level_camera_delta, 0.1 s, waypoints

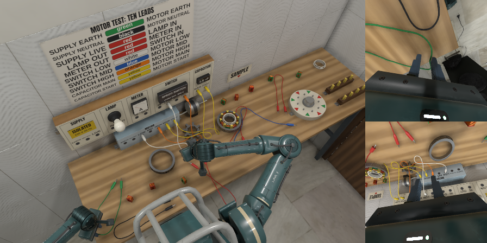R 15 1062 582, -27 82 50, -87 1 -49, 26. L -369 1255 300, 0 100 1, -24 1 -97, 26. Base. Camera 1288, -1 83 56, 100 1 0

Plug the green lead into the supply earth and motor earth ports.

R478509485499500500500 L499460507500510503500 B500500500
